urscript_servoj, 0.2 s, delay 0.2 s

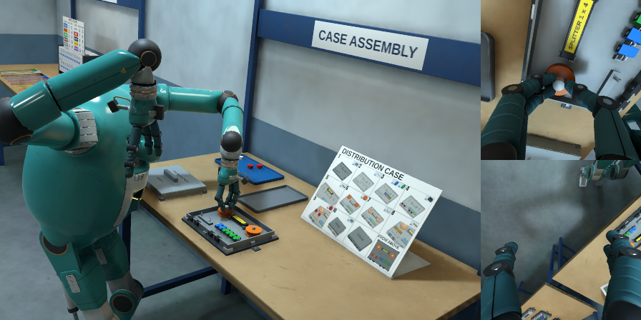R joints 119 110 -70 113 122 -115 -53, 298 -400 381, 1 0 -100, 0 100 0, 126, tips 0 -75 146, 12 74 147, -12 74 147. L joints 87 54 -80 114 -97 79 -38, 405 122 49, 0 0 -100, -44 -90 0, 12, tips 0 14 146, 12 -15 146, -12 -15 146. Torso joints 468. Base. Camera 678 -1378 780, -15 93 -34, 98 19 9
servoj([2.0754, 1.9162, -1.2181, 1.9727, 2.1299, -2.0044, -0.9280]) # right
rq_move(0) # right
set_thumb([0.000, -0.075, 0.146]) # right
set_index([0.012, 0.074, 0.147]) # right
set_middle([-0.012, 0.074, 0.147]) # right
servoj([1.5244, 0.9474, -1.3939, 1.9900, -1.6854, 1.3846, -0.6558]) # left
rq_move(231) # left
set_thumb([0.000, 0.014, 0.146]) # left
set_index([0.012, -0.015, 0.146]) # left
set_middle([-0.012, -0.015, 0.146]) # left
set_torso([0.468])
set_base([0.000, 0.000, 0.0000])

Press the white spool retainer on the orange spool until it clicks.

servoj([1.5387, 0.9609, -1.3803, 1.9968, -1.6629, 1.3987, -0.6620]) # left
rq_move(213) # left
set_thumb([0.000, 0.020, 0.146]) # left
set_index([0.012, -0.019, 0.146]) # left
set_middle([-0.012, -0.019, 0.146]) # left
set_base([0.000, 0.000, -0.0002])
